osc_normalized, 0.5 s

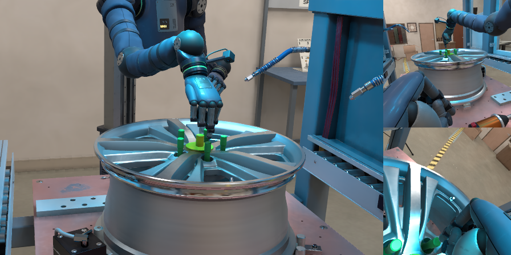R 676 -560 316, 0 0 -100, 84 -54 0, 0, tips 21 44 81, 18 48 125, 6 43 74, -10 40 66, -22 38 60. L 306 -34 267, -14 -71 -69, -71 56 -42, 0, tips 21 -44 80, 17 -47 124, 6 -44 74, -10 -40 66, -22 -39 60. Base. Camera 1280 -1536 648, -54 80 -27, 82 57 5

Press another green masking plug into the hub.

[0.001, -0.003, 0.000, 0.000, 0.000, 0.000, 1.00, 0.000, 0.000, 0.000, -0.003, -0.008, -0.003, 0.000, 0.000, 0.000, 0.000, 0.000, 0.000, 0.000, 0.000, 0.000, 0.000, 0.000, 0.000, 0.000, 0.000, 0.000, 1.00, 0.000, 0.000, 0.000, 0.000, 0.000, 0.000, 0.000, 0.000, 0.000, 0.000, 0.000, 0.000, 0.000, 0.000, 0.000, 0.000, 0.000, 0.000]
